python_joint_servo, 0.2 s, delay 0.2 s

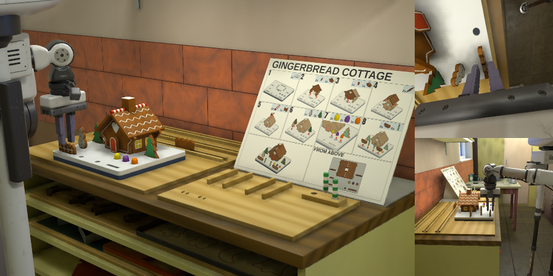R joints -91 95 80 124 80 95 66, 584 188 922, 0 0 -100, -99 17 0, 17. Torso joints 587. Base. Camera -602 -1051 1360, 80 54 -26, 55 -83 -2
arm.servo_j([-1.592, 1.663, 1.398, 2.169, 1.399, 1.660, 1.151])
arm.gripper.move(0.017)
torso.move(0.587)
base.move(0.000, 0.000, 0.000)

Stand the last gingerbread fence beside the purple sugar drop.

arm.servo_j([-1.534, 1.852, 1.248, 2.047, 1.171, 1.714, 1.156])
arm.gripper.move(0.031)
torso.move(0.586)
